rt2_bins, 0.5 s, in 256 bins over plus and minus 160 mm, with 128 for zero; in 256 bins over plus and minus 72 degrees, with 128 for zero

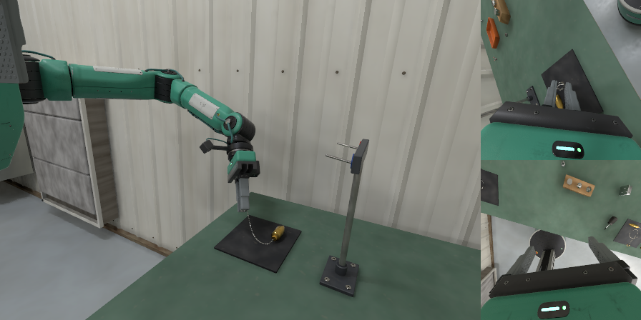R 493 -302 1220, 0 0 -100, 0 -100 0, 110. L 678 102 928, 10 -63 -77, -26 73 -63, 16. Base. Camera 682 -452 1217, -2 95 -30, 100 3 3

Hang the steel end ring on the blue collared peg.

0 128 128 128 128 128 128 0 144 123 142 94 150 162 236 128 128 128
